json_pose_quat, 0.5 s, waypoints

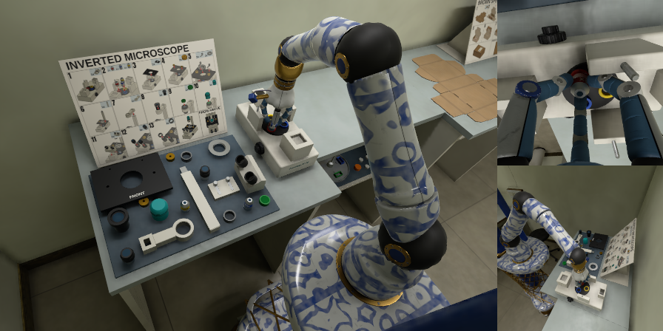R 564 -27 99, 0 0 -100, 82 -58 0, 21, tips 0 -19 147, 16 9 147, -16 10 147. Base. Camera 14 436 754, 50 -37 -78, -44 -89 14
{"arm": {"position": [0.564, -0.027, 0.099], "rotation": [0.002, -0.887, -0.461, -0.001], "gripper": 0.021, "thumb": [0.000, -0.019, 0.147], "index": [0.016, 0.009, 0.147], "middle": [-0.016, 0.010, 0.147]}, "base": [0.000, 0.000, 0.000]}

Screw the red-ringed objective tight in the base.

{"arm": {"position": [0.564, -0.028, 0.099], "rotation": [0.002, -0.919, -0.395, 0.000], "gripper": 0.003, "thumb": [0.000, 0.000, 0.138], "index": [-0.006, -0.004, 0.133], "middle": [0.005, -0.003, 0.134]}}
